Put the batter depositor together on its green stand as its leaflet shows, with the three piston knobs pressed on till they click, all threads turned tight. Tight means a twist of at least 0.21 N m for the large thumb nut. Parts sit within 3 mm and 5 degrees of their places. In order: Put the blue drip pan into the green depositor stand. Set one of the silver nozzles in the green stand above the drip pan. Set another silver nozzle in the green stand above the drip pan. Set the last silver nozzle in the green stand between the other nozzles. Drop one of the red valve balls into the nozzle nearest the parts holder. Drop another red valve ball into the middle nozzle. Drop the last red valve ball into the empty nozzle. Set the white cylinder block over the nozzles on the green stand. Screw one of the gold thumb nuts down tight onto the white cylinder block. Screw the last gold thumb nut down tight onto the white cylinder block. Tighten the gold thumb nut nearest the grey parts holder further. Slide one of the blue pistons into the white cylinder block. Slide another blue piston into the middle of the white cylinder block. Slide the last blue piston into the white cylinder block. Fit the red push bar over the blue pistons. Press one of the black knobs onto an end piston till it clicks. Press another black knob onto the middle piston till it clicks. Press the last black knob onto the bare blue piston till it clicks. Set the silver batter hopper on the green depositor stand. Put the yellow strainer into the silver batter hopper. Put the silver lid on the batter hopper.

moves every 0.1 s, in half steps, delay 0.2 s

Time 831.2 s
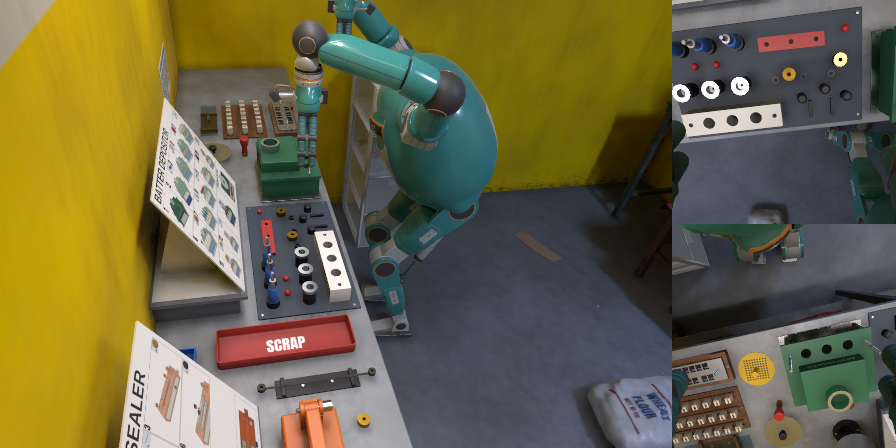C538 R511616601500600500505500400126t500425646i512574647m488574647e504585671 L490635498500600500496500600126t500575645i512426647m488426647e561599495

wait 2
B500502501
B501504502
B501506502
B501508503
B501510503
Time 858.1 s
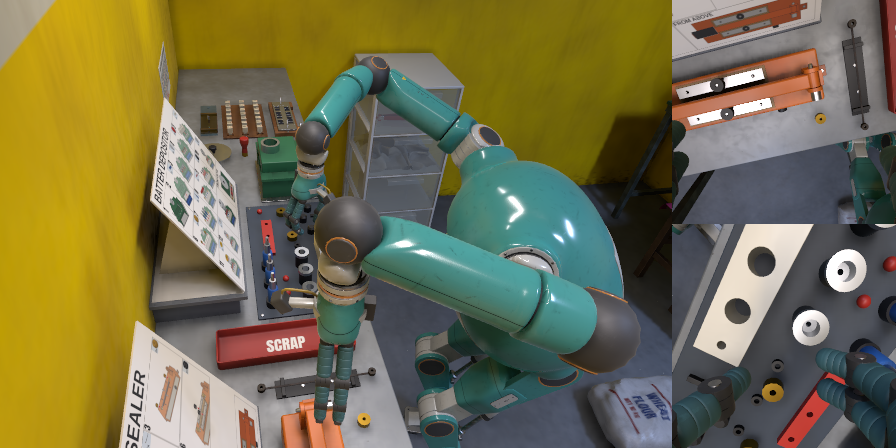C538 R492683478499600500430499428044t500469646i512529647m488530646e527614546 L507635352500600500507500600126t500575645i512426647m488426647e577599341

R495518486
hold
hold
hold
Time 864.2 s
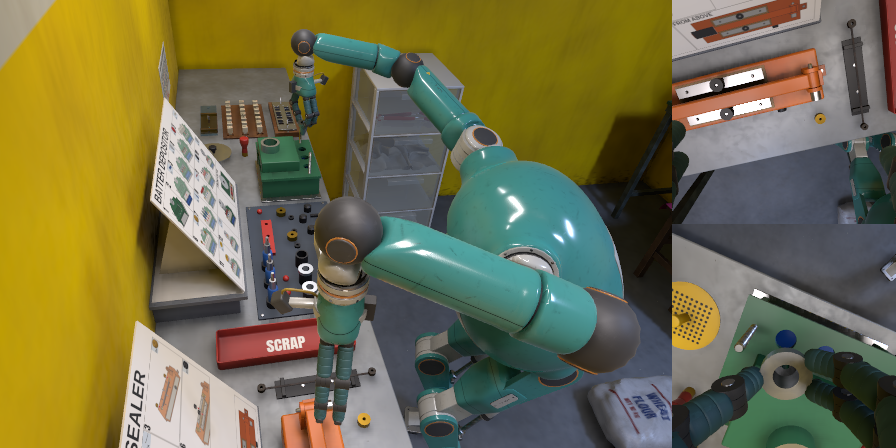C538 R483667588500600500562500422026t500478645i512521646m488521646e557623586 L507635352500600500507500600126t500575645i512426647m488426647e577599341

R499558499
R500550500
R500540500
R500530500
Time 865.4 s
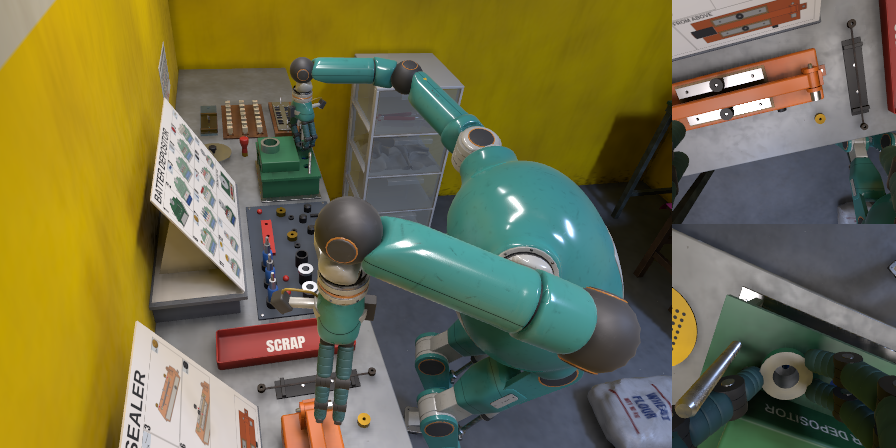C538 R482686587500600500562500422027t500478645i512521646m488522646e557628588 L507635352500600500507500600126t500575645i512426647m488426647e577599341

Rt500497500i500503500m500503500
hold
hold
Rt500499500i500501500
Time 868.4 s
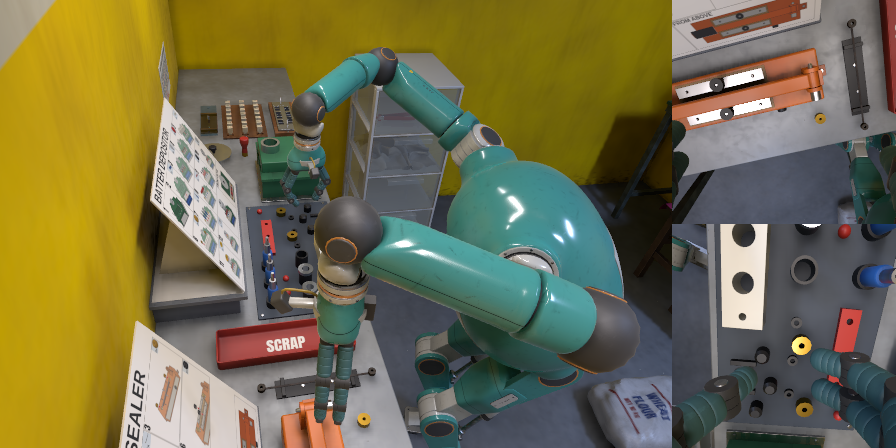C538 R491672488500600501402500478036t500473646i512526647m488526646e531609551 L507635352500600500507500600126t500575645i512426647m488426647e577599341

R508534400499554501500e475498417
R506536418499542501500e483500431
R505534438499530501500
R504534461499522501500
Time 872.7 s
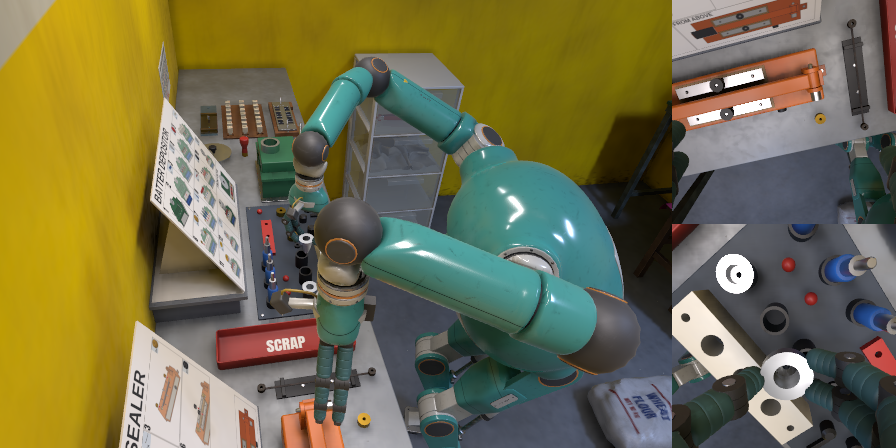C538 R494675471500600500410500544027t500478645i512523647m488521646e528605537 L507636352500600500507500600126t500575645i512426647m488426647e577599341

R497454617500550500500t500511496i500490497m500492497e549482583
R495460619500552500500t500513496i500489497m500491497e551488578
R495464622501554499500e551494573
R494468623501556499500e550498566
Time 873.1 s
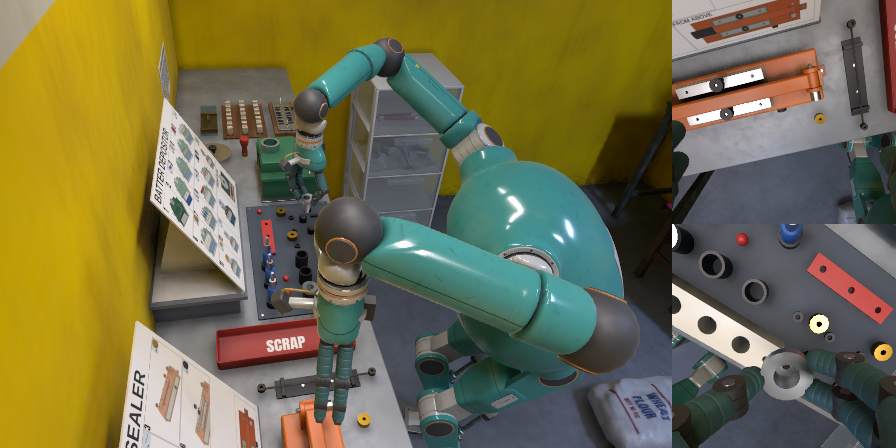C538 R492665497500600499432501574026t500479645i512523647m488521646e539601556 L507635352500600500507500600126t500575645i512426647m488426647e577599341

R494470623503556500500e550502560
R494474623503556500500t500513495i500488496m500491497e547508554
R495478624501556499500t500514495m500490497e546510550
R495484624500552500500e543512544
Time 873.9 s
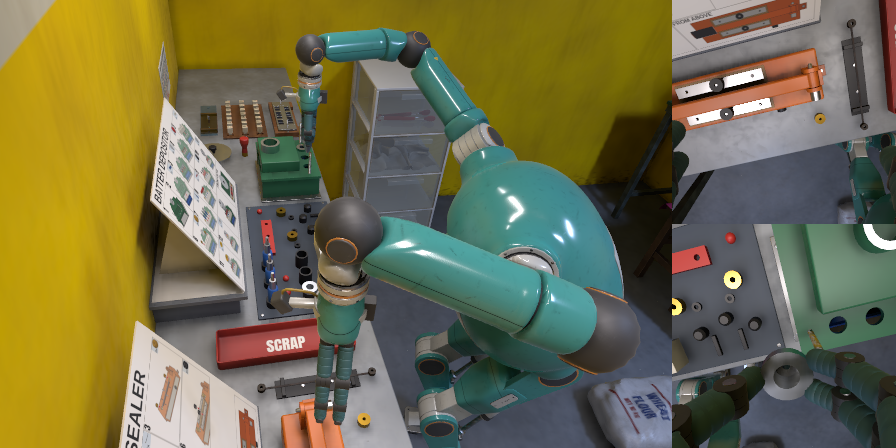C538 R489657552500600499508501600026t500479645i512523647m488521646e558605579 L507635352500600500507500600126t500575645i512426647m488426647e577599341

R497540549501518501500
R497540527501514501500
R500534511501510501500
R500520503
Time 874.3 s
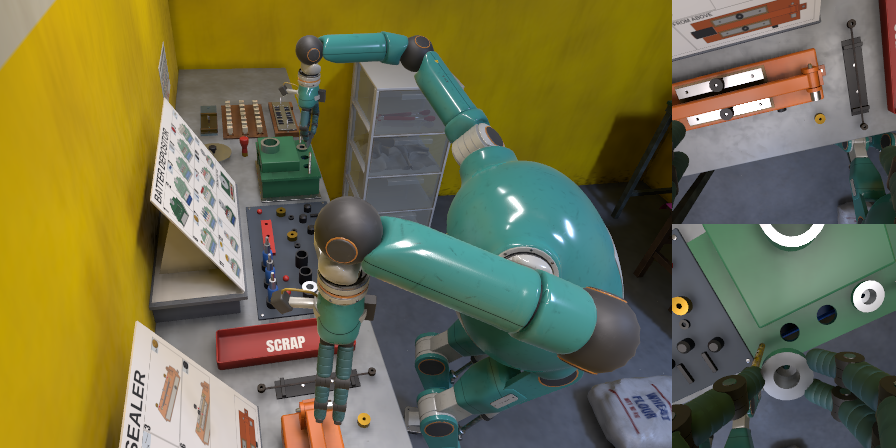C538 R488664562500600500521500598026t500479645i512523647m488521646e560610582 L507635352500600500507500600126t500575645i512426647m488426647e577599341

R500508500500502500500
hold
hold
R503522497
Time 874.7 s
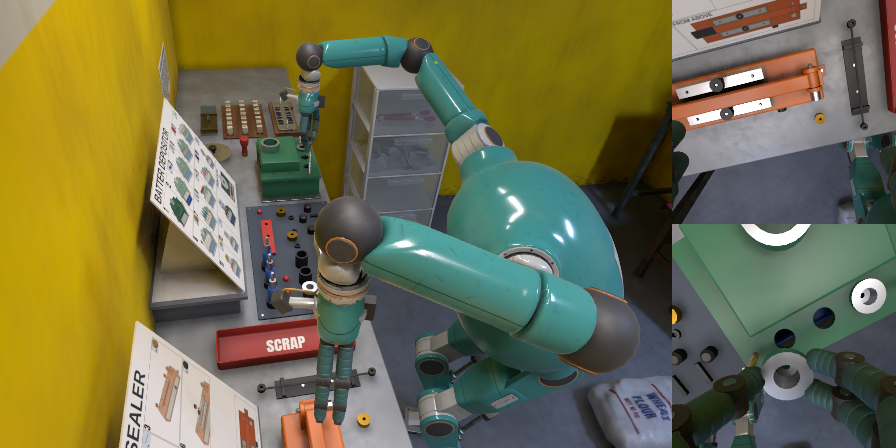C538 R488667562500600500524500597026t500479645i512523647m488521646e560610583 L507635352500600500507500600126t500575645i512426647m488426647e577599341

R504546496
R501560499
R500560500e494510503
R501550499
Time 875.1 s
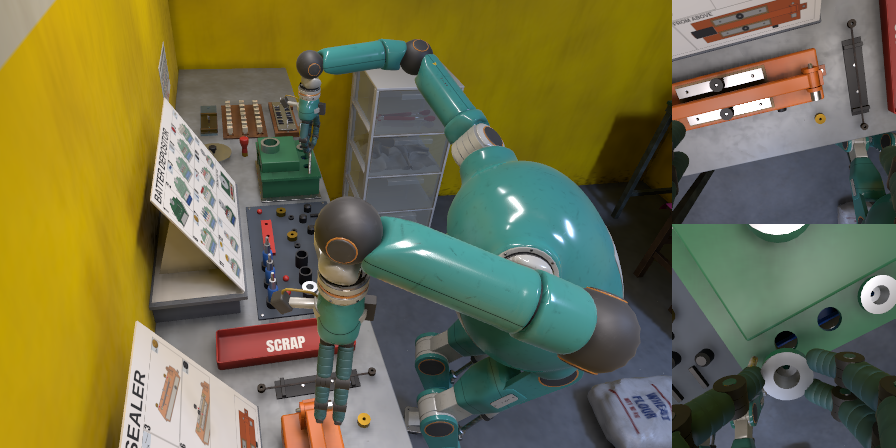C538 R489675562500600500523500597026t500479645i512523647m488521646e560613584 L507635352500600500507500600126t500575645i512426647m488426647e577599341

R501538499
R500532500
R500524500
R500512500
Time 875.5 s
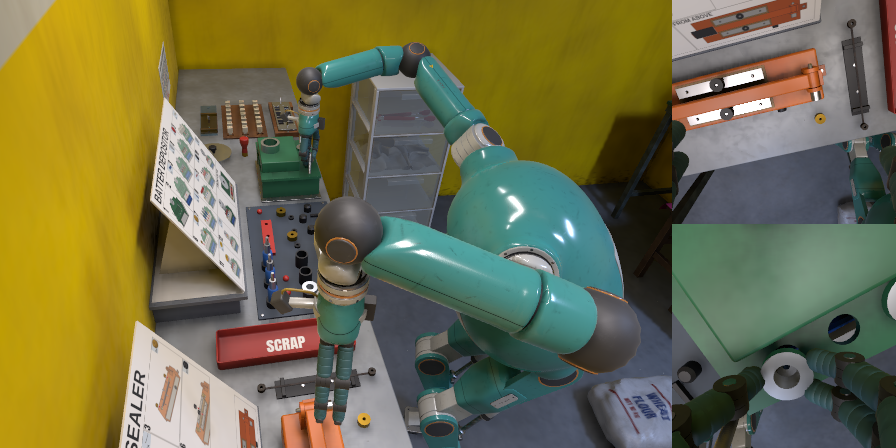C538 R489685562500600500524500597026t500479645i512523647m488521646e559615584 L507635352500600500507500600126t500575645i512426647m488426647e577599341

hold
hold
Rt500507498i500494499m500495499
Rt500501500i500499500m500499500
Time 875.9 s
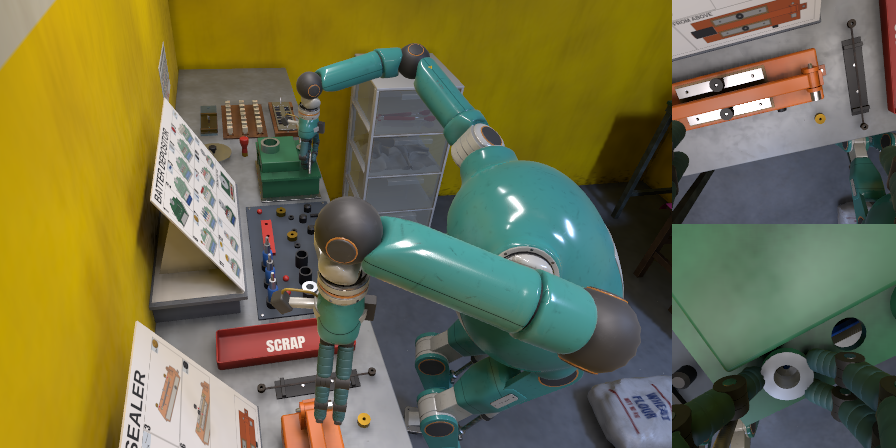C538 R489686562500600500523500597026t500479645i512523647m488521646e559615585 L507635352500600500507500600126t500575645i512426647m488426647e577599341

Rt500499500i500501500m500501500
Rt500497500i500503500m500503500
Rt500497500i500504500m500504500
hold
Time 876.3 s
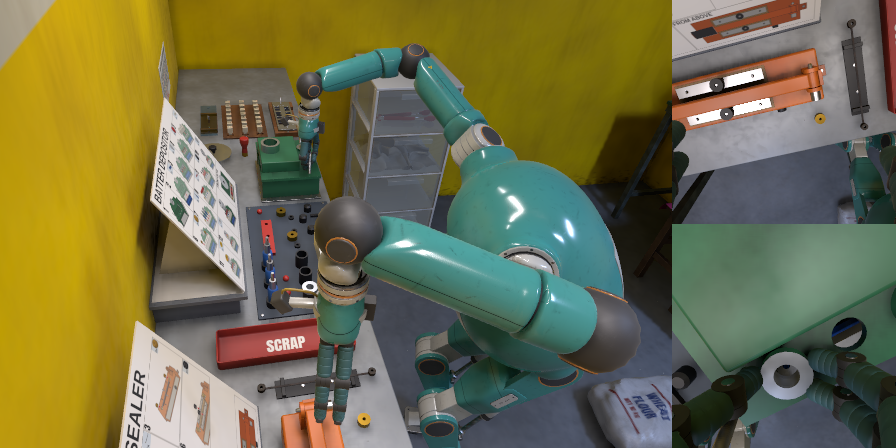C538 R489686562500600500523500597030t500477646i512525647m488523647e559615585 L507635352500600500507500600126t500575645i512426647m488426647e577599341

Rt500497500i500500499
hold
Ri500499500
hold
R500488500
R500466500
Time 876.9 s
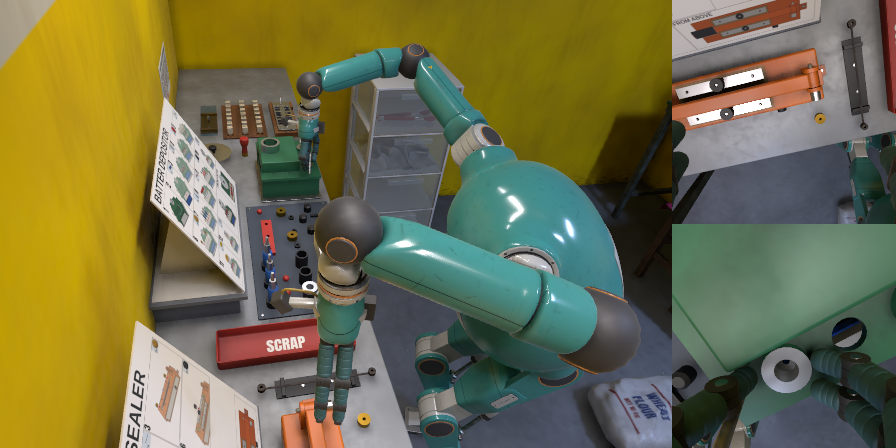C538 R489686562500600500523500597036t500473646i512526646m488526647e559615585 L507635352500600500507500600126t500575645i512426647m488426647e577599341

R500440500
R499420499
R500408489e503470486
R501402472501498499500e497464479
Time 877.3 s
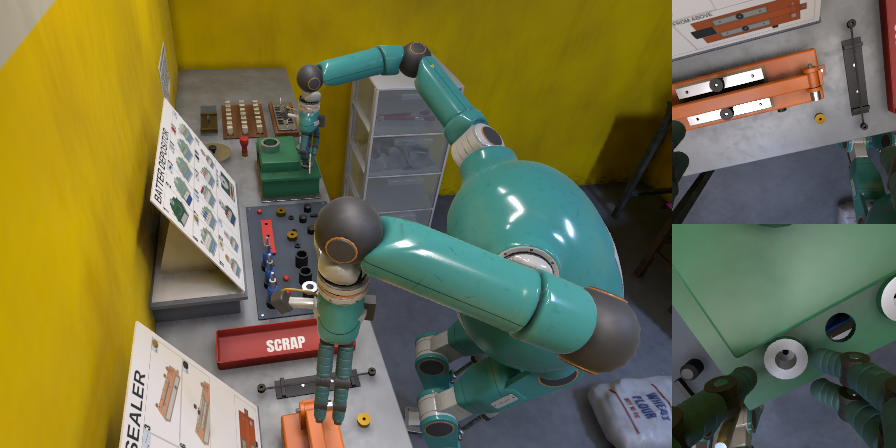C538 R489677562500600500523500597036t500473646i512526647m488526647e560613584 L507635352500600500507500600126t500575645i512426647m488426647e577599341

R502420441501494499500e487466474
R505458403500492500500e479468468
R506490380500490500500
R507504374500490500500
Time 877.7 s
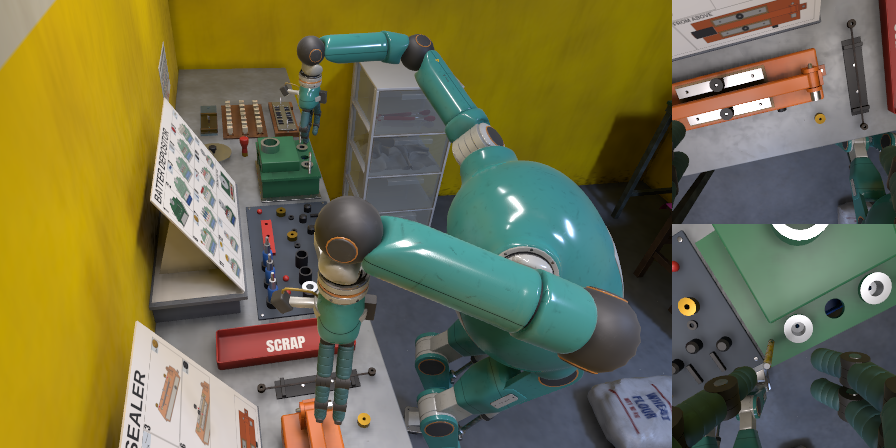C538 R489659552500600500521500598036t500473646i512526647m488526647e558605579 L507635352500600500507500600126t500575645i512426647m488426647e577599341

R507510374499490499500
R507516374499488499500e457480447
R507520374499486501500e456480440
R508520376499486501500e454484436
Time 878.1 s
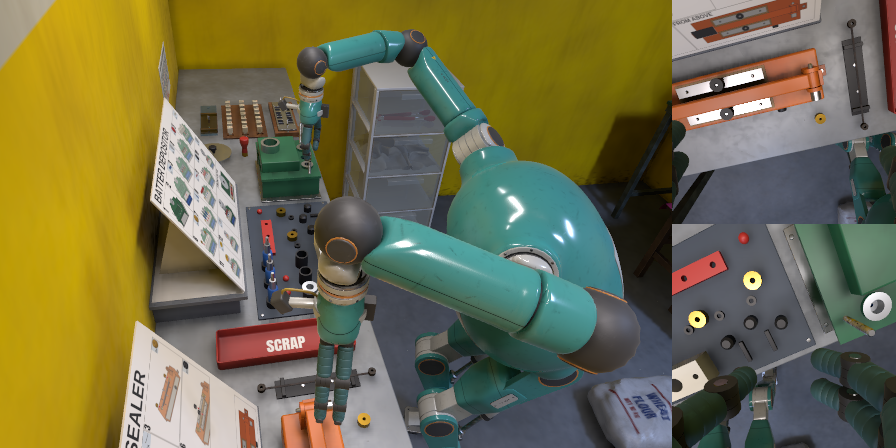C538 R491660525500600501513499599036t500473646i512526647m488526647e550601569 L507635352500600500507500600126t500575645i512426647m488426647e577599341

R506524377499488499500e453488429
R506526377497488500500
R506528377499486501500
R508530379500486500500
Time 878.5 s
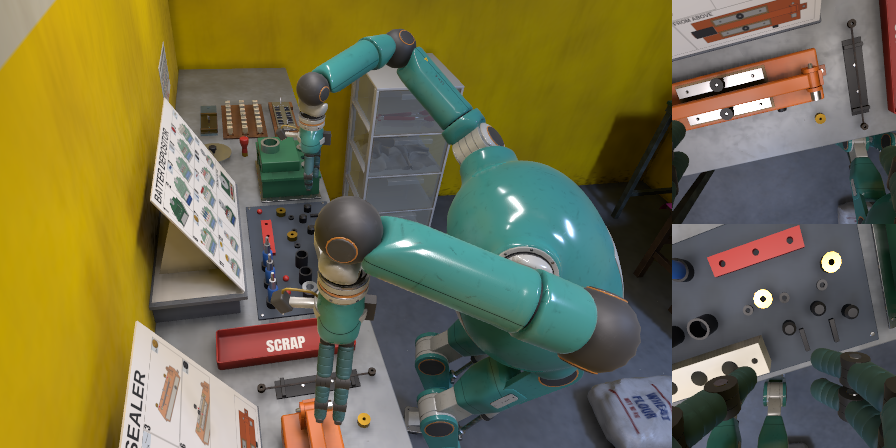C538 R493665498501600501503499600036t500473646i512526647m488526647e540598553 L507635352500600500507500600126t500575645i512426647m488426647e577599341

R508532379500488500500e460504404
R506534380499488501500e467508405
R505536387499490501500e471516407
R504540398499492501500e475522414
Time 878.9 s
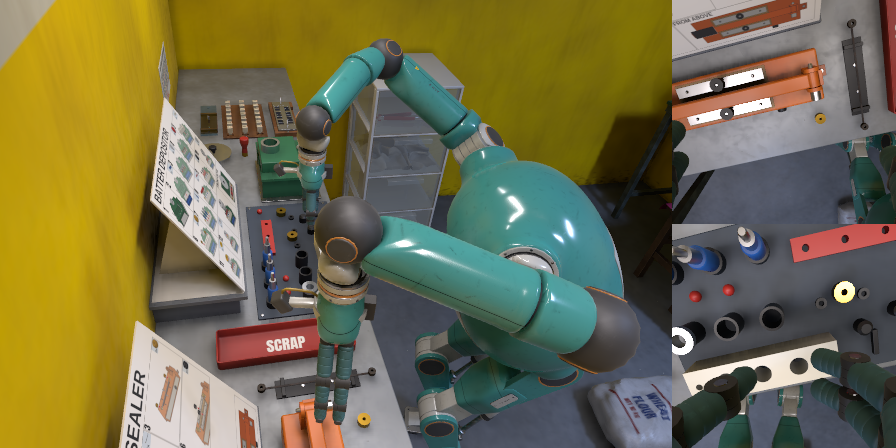C538 R495672471501600501493499600036t500473646i512526647m488526647e531599532 L507635352500600500507500600126t500575645i512426647m488426647e577599341

R505538417499492501500e482522427
R505534435499494501500
R503534453497496500500
R501532472
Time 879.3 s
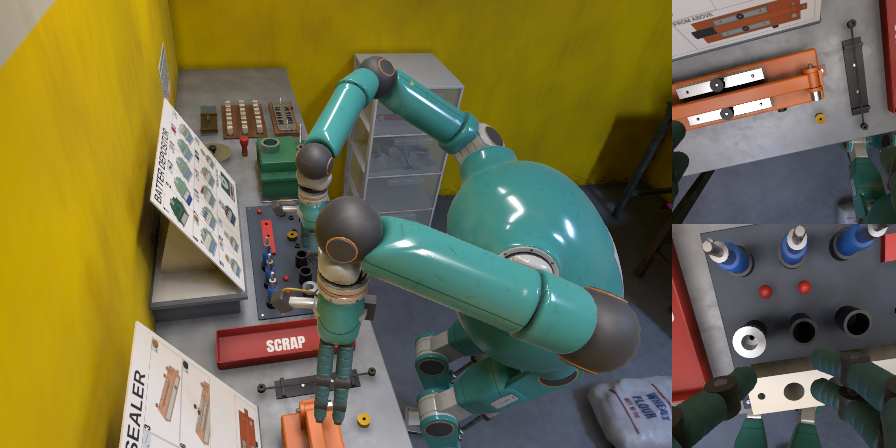C538 R497681449500600501486499599036t500473646i512526647m488526647e527604516 L507635352500600500507500600126t500575645i512426647m488426647e577599341

R501524486500498500500
R500512494
hold
hold
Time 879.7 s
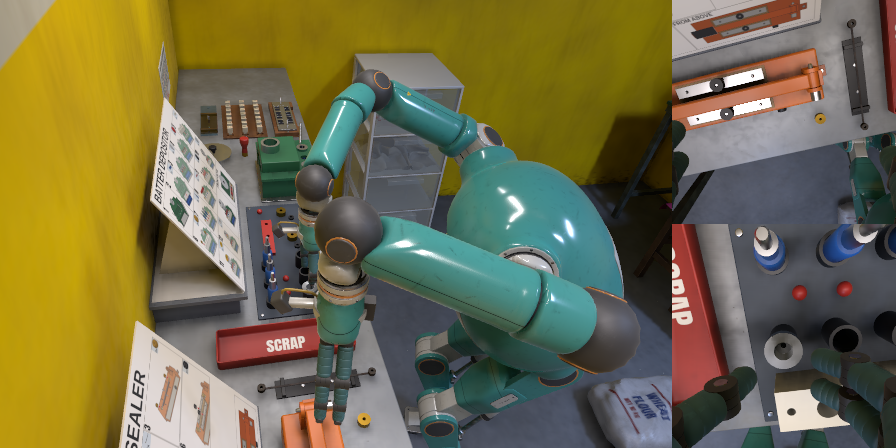C538 R497686445501600500485500599036t500473646i512526647m488526647e525608512 L507635352500600500507500600126t500575645i512426647m488426647e577599341

hold
hold
R500520500t500496500i500504500m500504500
R503538500
R503542500
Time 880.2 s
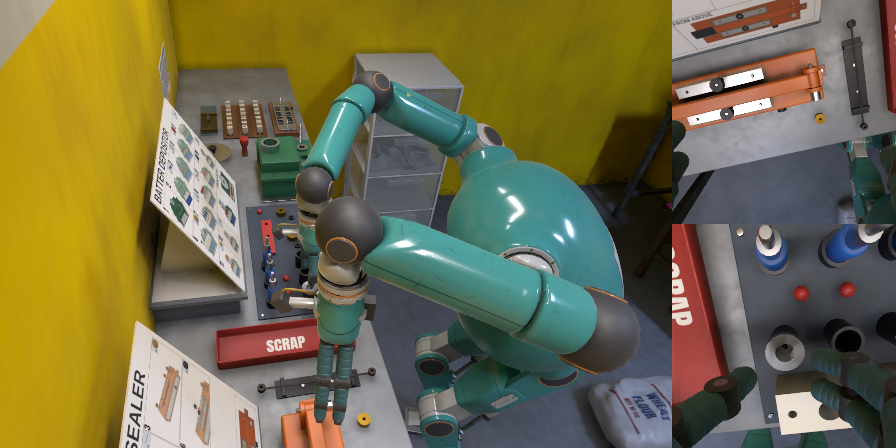C538 R497687445500600500485500599038t500472646i512527647m488526647e525608512 L507635352500600500507500600126t500575645i512426647m488426647e577599341

R500536500
R500530500
R500522500
R500512500
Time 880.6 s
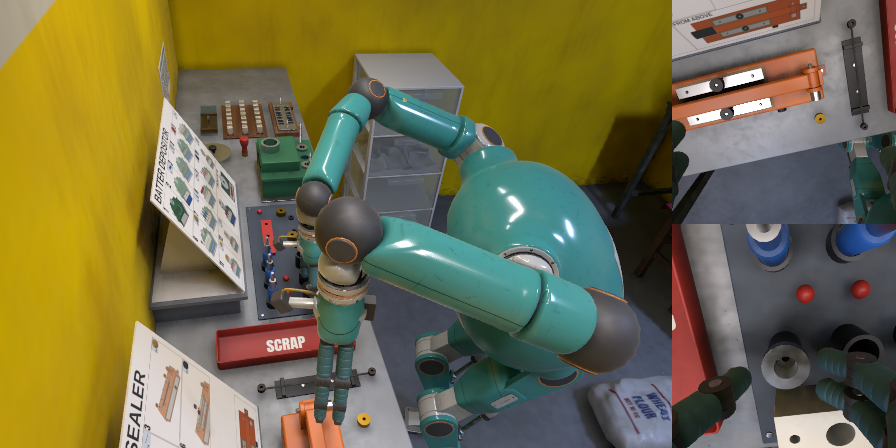C538 R498695445500600500485500599044t500469646i512530647m488530647e523612511 L507635352500600500507500600126t500575645i512426647m488426647e577599341

hold
R500500500
hold
Rt500505500i500495500m500495500
Rt500506500i500494500
Rt500506500m500495500
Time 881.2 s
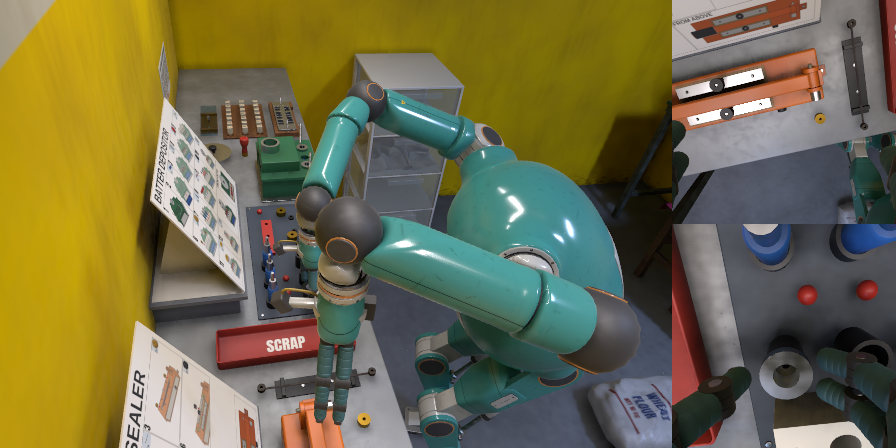C538 R498697445500600500485500599043t500470646i512529647m488529647e523613511 L507635352500600500507500600126t500575645i512426647m488426647e577599341

Rt500506500i500494500m500495500
Rt500506500i500494500m500495500
Rt500506500i500494500m500494500
Rt500502499i500498499m500499499
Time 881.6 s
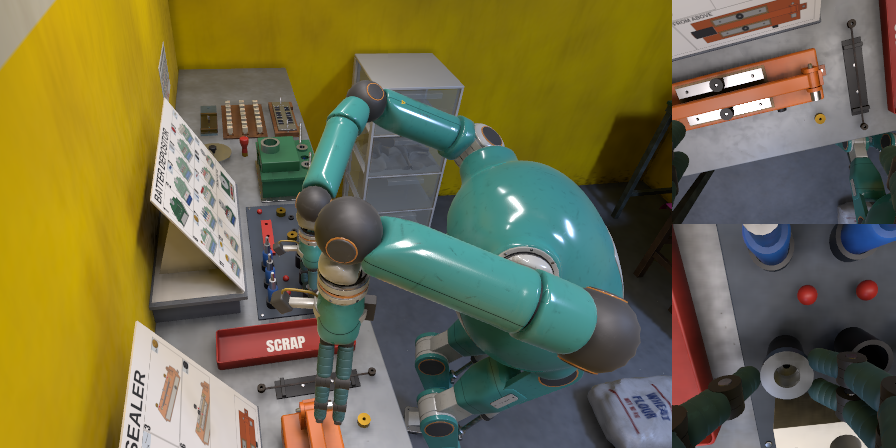C538 R498697445500600500485500599029t500477646i512523647m488523647e523613511 L507635352500600500507500600126t500575645i512426647m488426647e577599341

Rt500507497i500494498m500495498
Rt500513495i500490497m500491497
Rt500516494i500488496m500489497
hold
Ri500488496
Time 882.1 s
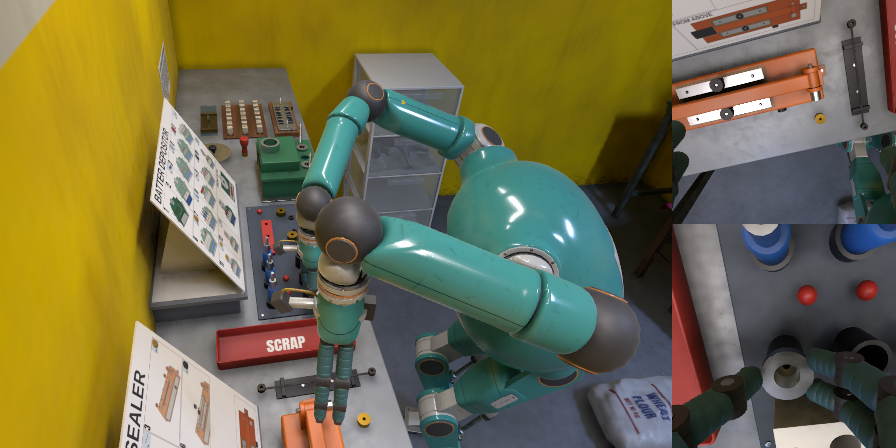C538 R498697445500600500485500599027t500478645i512522647m488522646e523613511 L507635352500600500507500600126t500575645i512426647m488426647e577599341

Rm500489497
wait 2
R500484500e506488500
R500464500e511476503
R500446500
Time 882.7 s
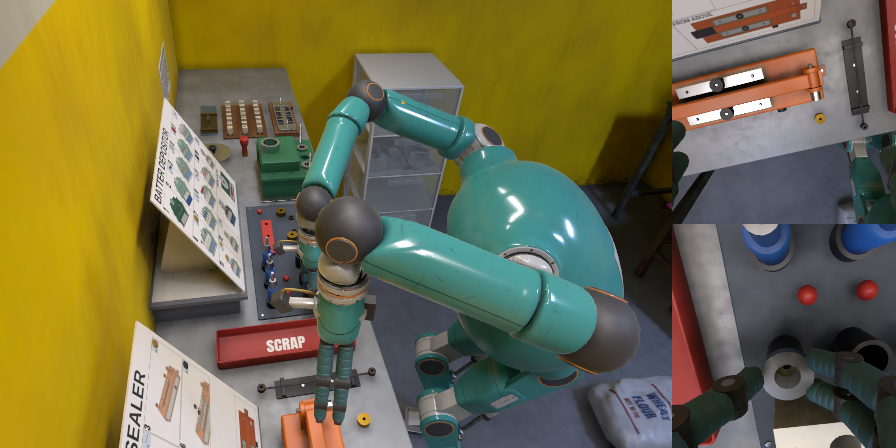C538 R498697445501600500485500599027t500478645i512522647m488522646e523612511 L507635352500600500507500600126t500575645i512426647m488426647e577599341

R500434503
R498420515500502500500
R496408531
R495410562500504500500e526454558
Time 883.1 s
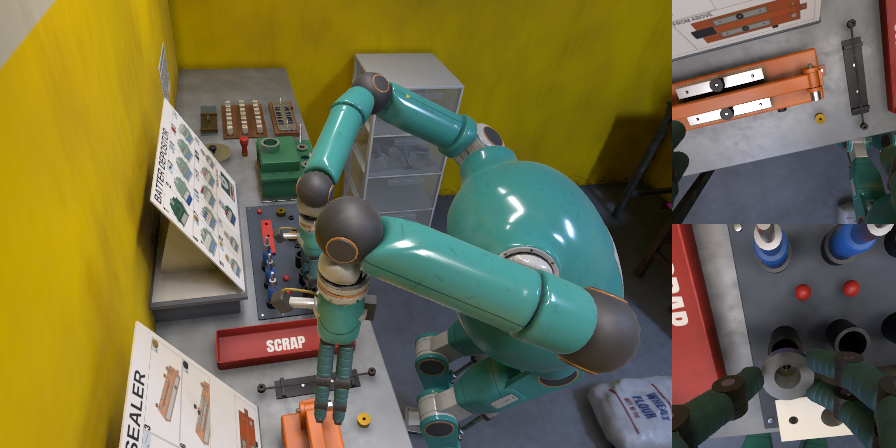C538 R498684446500600500485500599027t500478645i512522647m488522646e526606514 L507635352500600500507500600126t500575645i512426647m488426647e577599341

R493422590500504500500e529458579
R493440610500504500500e529472593
R491456617501504499500e530484597
R491466623501506499500e531492596
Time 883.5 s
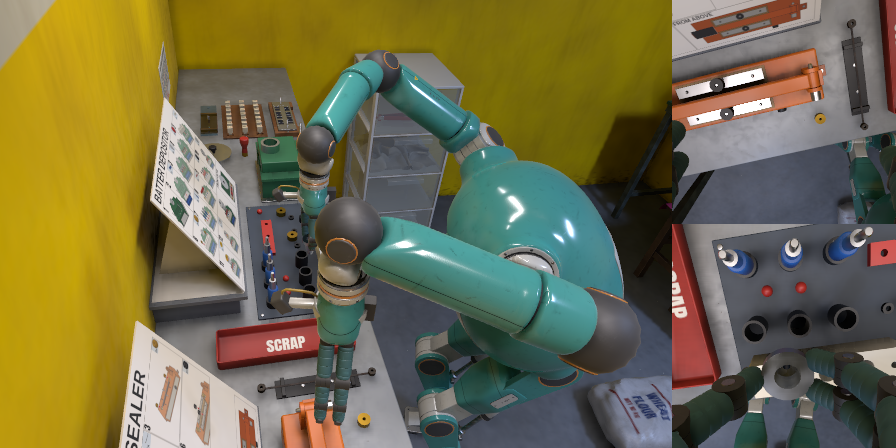C538 R496666461499600500488500599027t500478645i512522647m488522646e532597530 L507636352500600500507500600126t500575645i512426647m488426647e577599341

R489474624e536498592
R491482626501504499500e539504589
R491484626501506499500e539510584
R491488626500506500500e541514579
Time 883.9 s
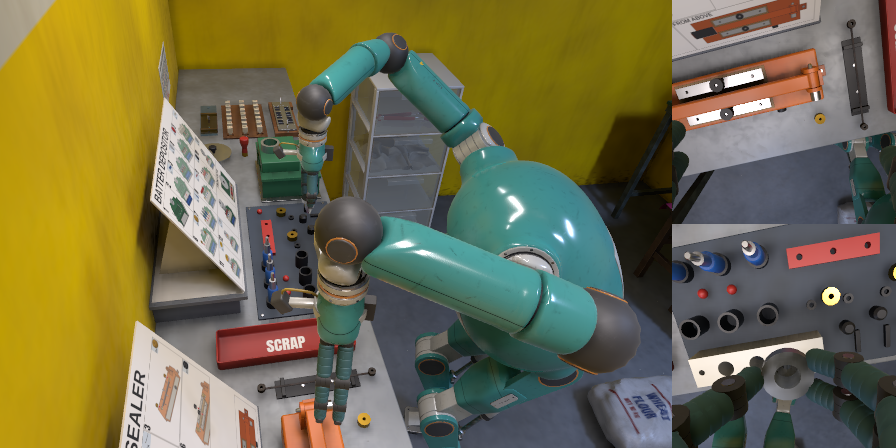C538 R493659488500600500491500600027t500478645i512522647m488522646e539597551 L507636352500600500507500600126t500575645i512426647m488426647e577599341

R491494626500506500500e542518572
R491496626501506499500e541520565
R491498626501504499500e537524558
R491500626500504500500e537524552
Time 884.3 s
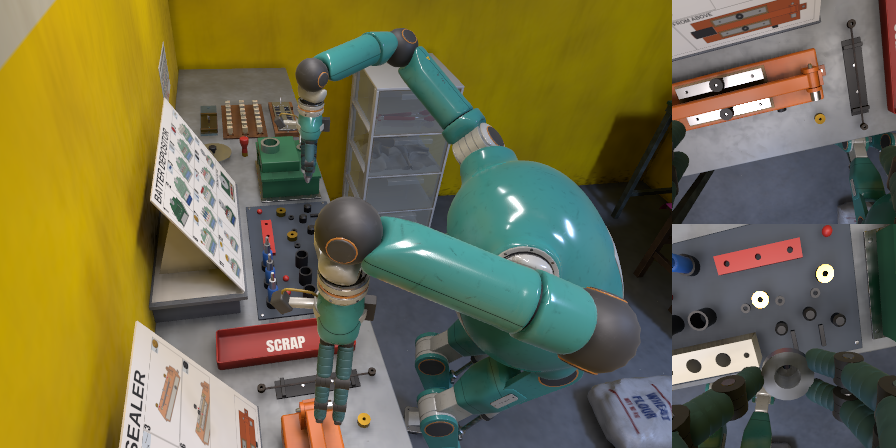C538 R491657515500600499496501600027t500478645i512522647m488522646e548601567 L507636352500600500507500600126t500575645i512426647m488426647e577599341

R491506628501506499500e535526547
R491508626503506500500e531524539
R491512623501504501500e528522534
R491518614500504500500
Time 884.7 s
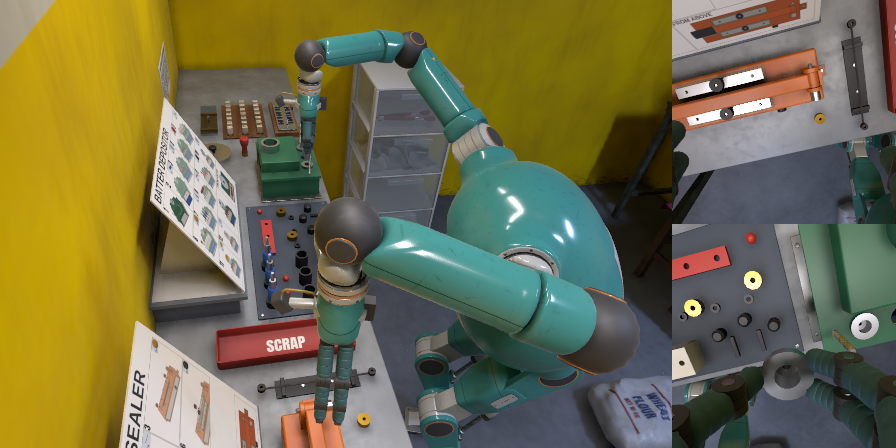C538 R488658546500600499500501600027t500478645i512522647m488522646e556606578 L507635352500600500507500600126t500575645i512426647m488426647e577599341

R493520602
R495522580503502500500
R495524559503502500500
R496528539
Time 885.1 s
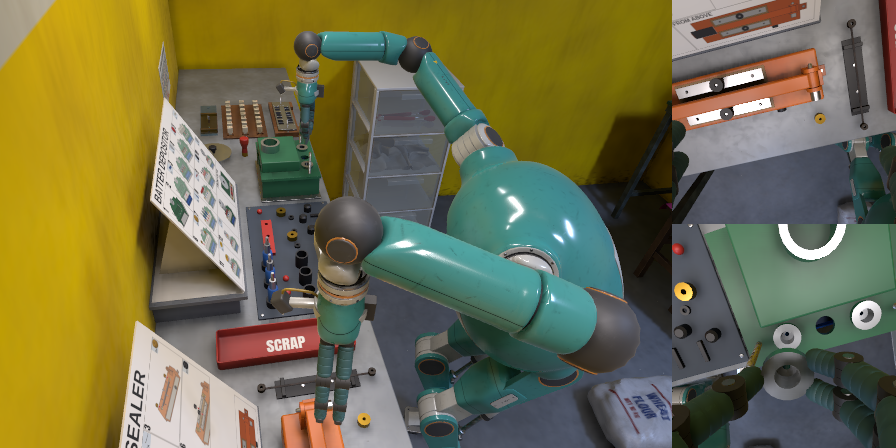C538 R487661567500600499502501600027t500478645i512522647m488522646e560611583 L507635352500600500507500600126t500575645i512426647m488426647e577599341

R498528524500502500500
R500518511
R500506503
R500500500501500501500
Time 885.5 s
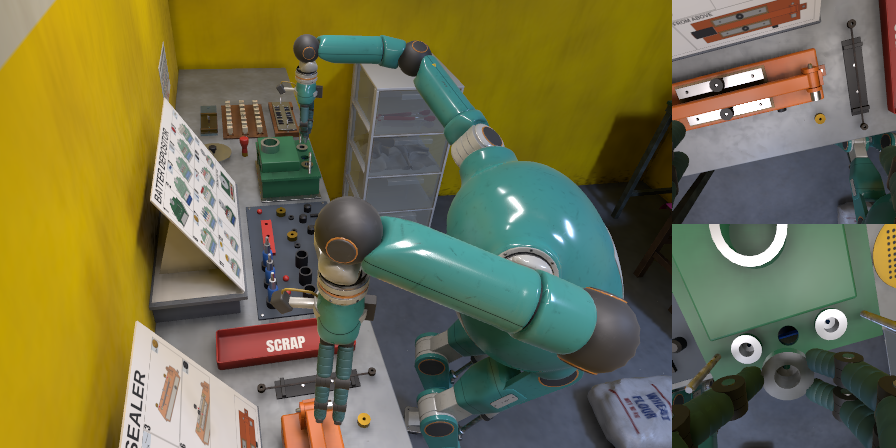C538 R486667574500600499503501600027t500478645i512522647m488522646e560613584 L507635352500600500507500600126t500575645i512426647m488426647e577599341

hold
hold
R500522497
R500544497e500506503
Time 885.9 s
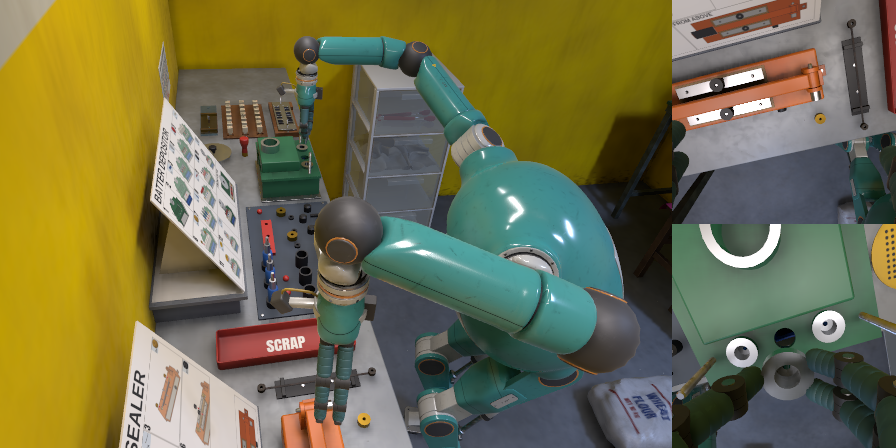C538 R486667574500600500503500600027t500478645i512522647m488522646e560613584 L507635352500600500507500600126t500575645i512426647m488426647e577599341

R501554499e501508504
R499550499
R500546500
R500536500
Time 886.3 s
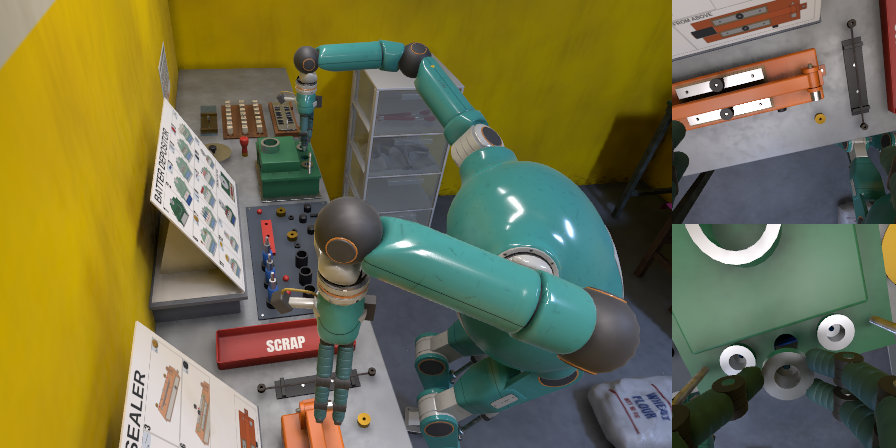C538 R486676574500600500503500600027t500478645i512522647m488522646e560615585 L507635352500600500507500600126t500575645i512426647m488426647e577599341

R500528500
R500522500
R500512500
hold
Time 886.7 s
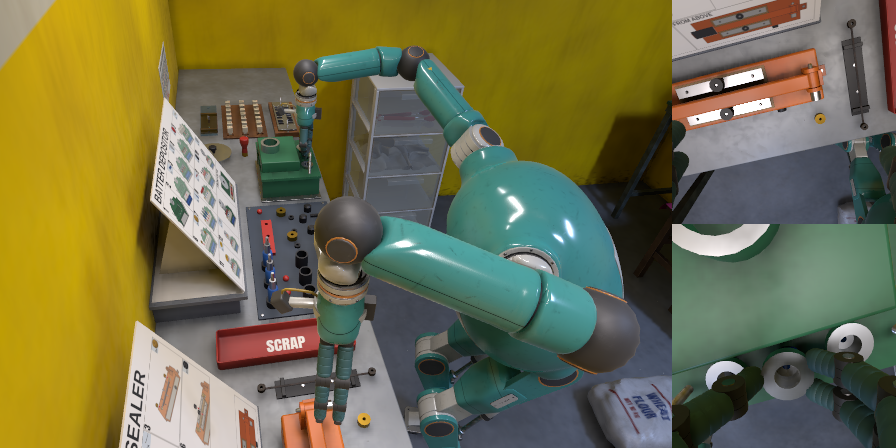C538 R486684574500600500503500600027t500478645i512522647m488522646e560617586 L507635352500600500507500600126t500575645i512426647m488426647e577599341

hold
Rt500510497i500491497m500491497
Rt500504499i500497499m500497499
Rt500499500i500501500m500501500
Rt500498500i500502500m500502500
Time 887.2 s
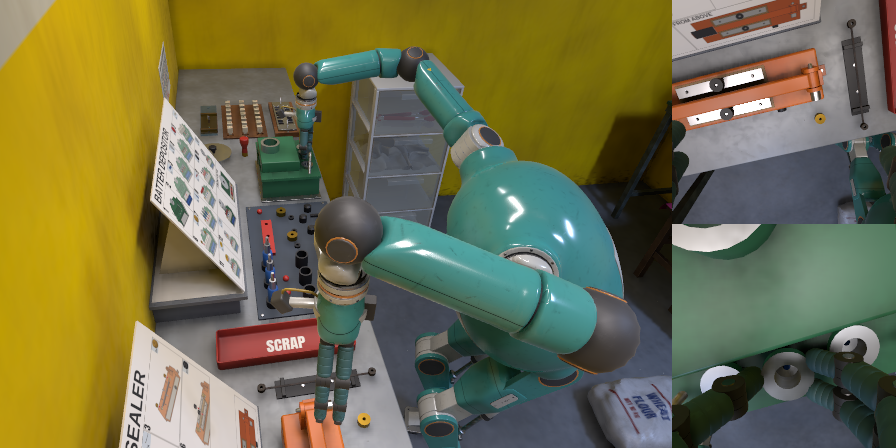C538 R486685574500600500503500600027t500478645i512522647m488522646e560618586 L507635352500600500507500600126t500575645i512426647m488426647e577599341

Rt500497500i500503500m500503500
Ri500503500m500503500
Rt500498500i500502500
Rm500501500
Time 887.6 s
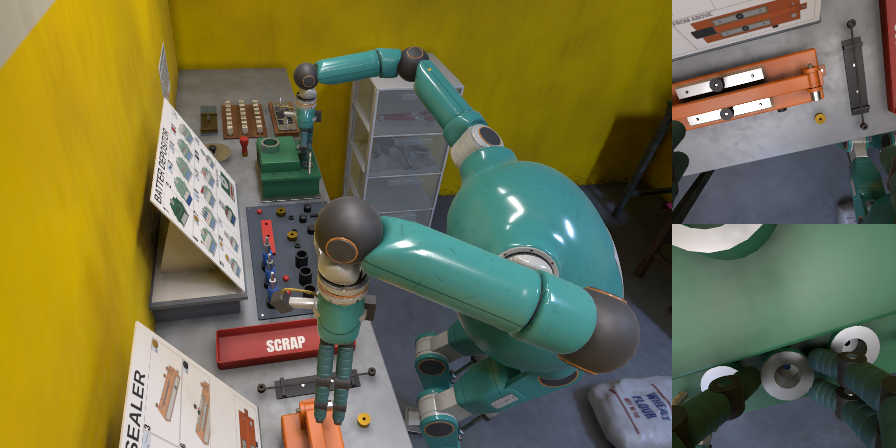C538 R486685574500600500503500600033t500475646i512525647m488525647e559618586 L507635352500600500507500600126t500575645i512426647m488426647e577599341

Rt500499500
hold
R500496500
R500480500
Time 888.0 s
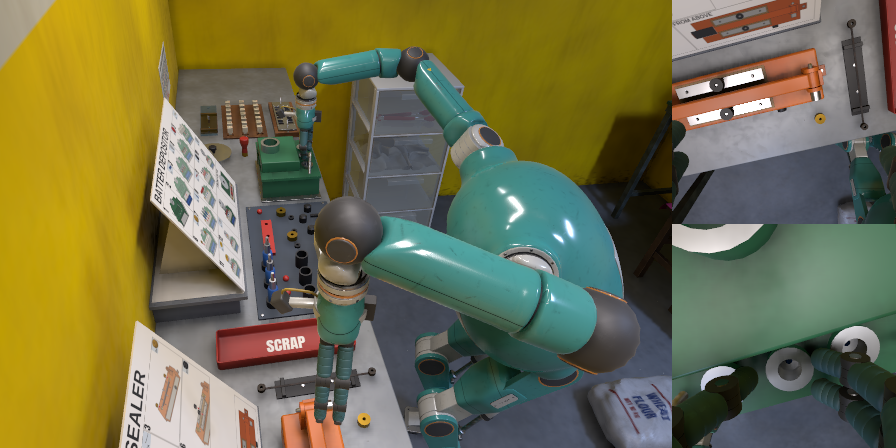C538 R486685574500600500503500600036t500473646i512526647m488526647e559618586 L507635352500600500507500600126t500575645i512426647m488426647e577599341

R497460494
R488448478500502500500
R475448458500506500500
R459466432500508500500e455476460
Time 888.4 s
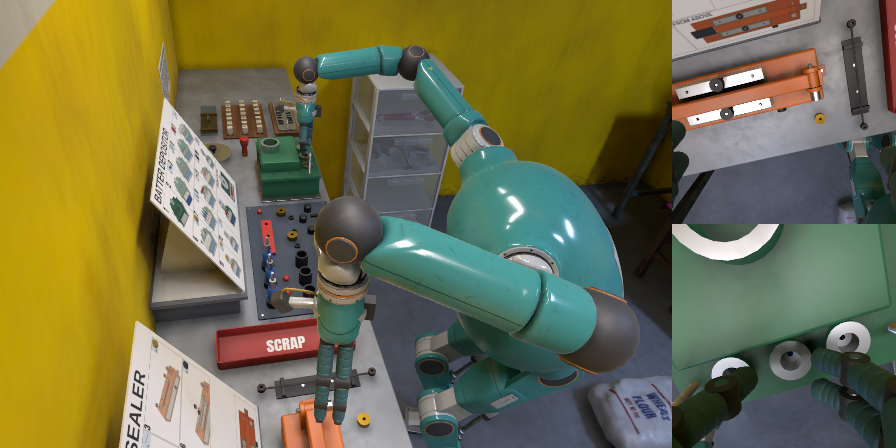C538 R485677572499600500504500600036t500473646i512526647m488526647e559616585 L507635352500600500507500600126t500575645i512426647m488426647e577599341

R446484409500510500500e439478445
R439504398500512500500e429488438
R440518397500514500500e426500435
R442530399500514500500e429510432
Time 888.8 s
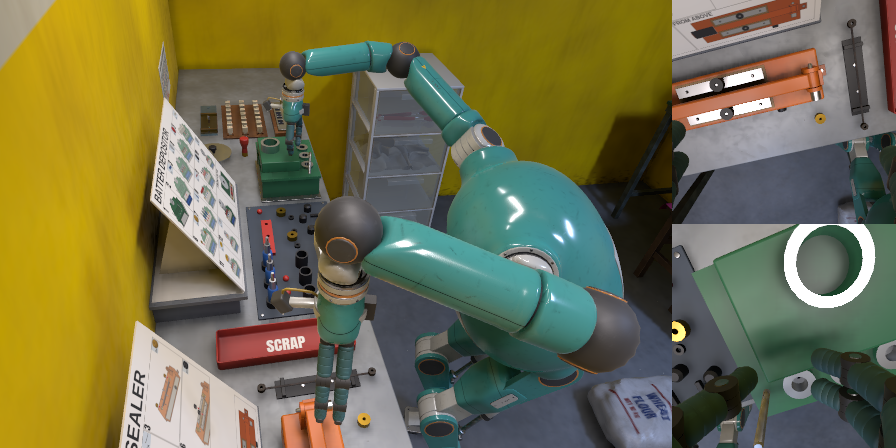C538 R474673554500600500511500599036t500473646i512526647m488526647e547612574 L507635352500600500507500600126t500575645i512426647m488426647e577599341

R443538403500514500500e434516428
R448544414500512500500e442520431
R456548426500510503500
R470548446500508503500
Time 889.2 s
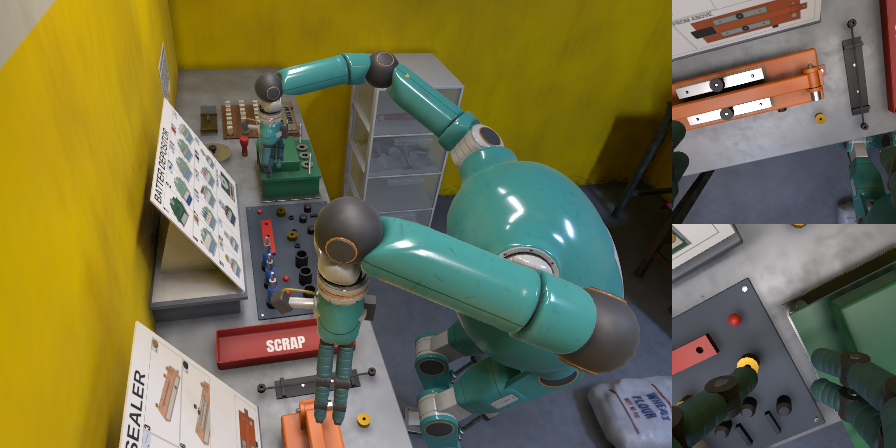C538 R462681533501600500521500598036t500473646i512526647m488526647e532615558 L507635352500600500507500600126t500575645i512426647m488426647e577599341

R479546465
R487540480499504501500
R495536488
R497520497
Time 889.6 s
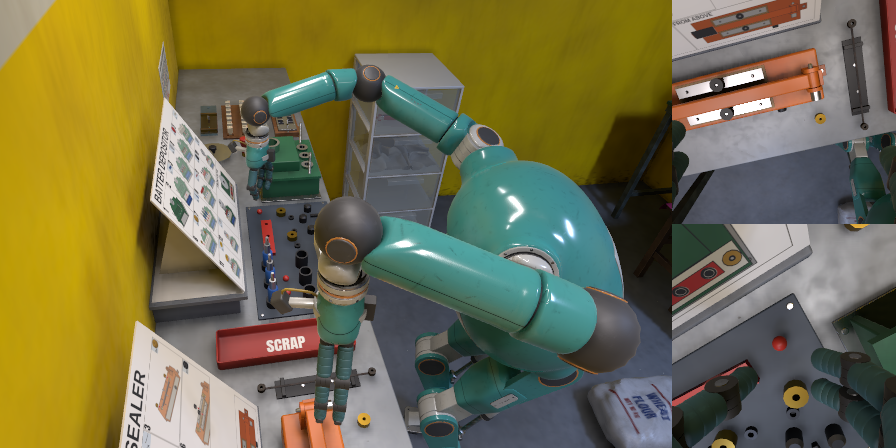C538 R457691524500600500526500597036t500473646i512526647m488526647e526621551 L507636352500600500507500600126t500575645i512426647m488426647e577599341

R499506499
hold
hold
R500502500t500505500i500495500m500496500
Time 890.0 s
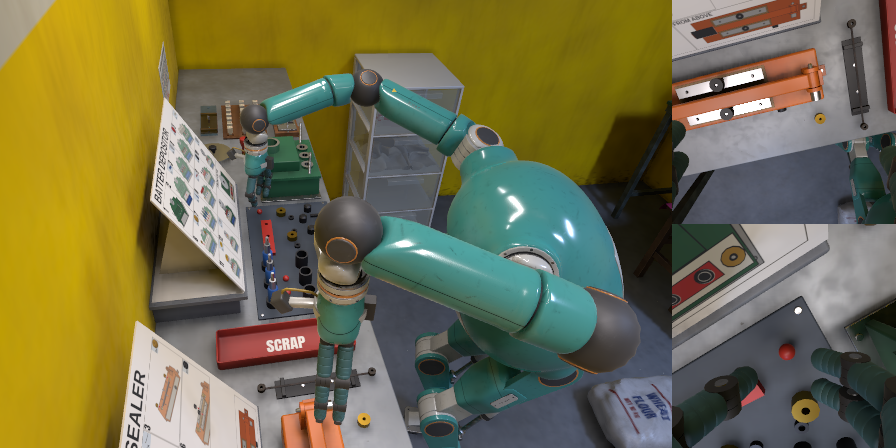C538 R457694523500600499526501596036t500473646i512526647m488526647e526622551 L507635352500600500507500600126t500575645i512426647m488426647e577599341

R501506501501500499500i500494500m500495500
R503508500t500506500i500494500m500495500
R501508499t500502500i500498500m500499500
R500508500t500505498i500496499m500496499
R500510500t500501500i500498500m500498500
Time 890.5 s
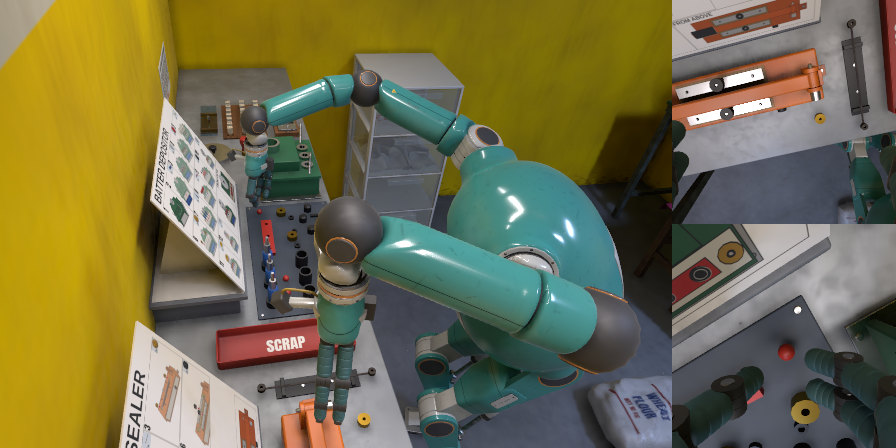C538 R457695523500600500526500596025t500479646i512521647m488521647e525623551 L507635352500600500507500600126t500575645i512426647m488426647e577599341

R500510500m500498500
R501512499
R501518499
R501524499
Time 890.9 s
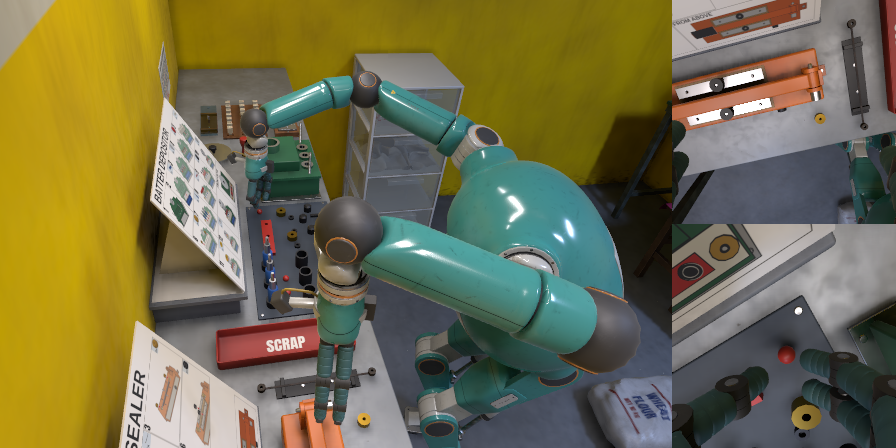C538 R457697523500600500526500596022t500480645i512519647m488519646e525624551 L507635352500600500507500600126t500575645i512426647m488426647e577599341

R500526500
R500524500
R500520500e495504494
R500516500
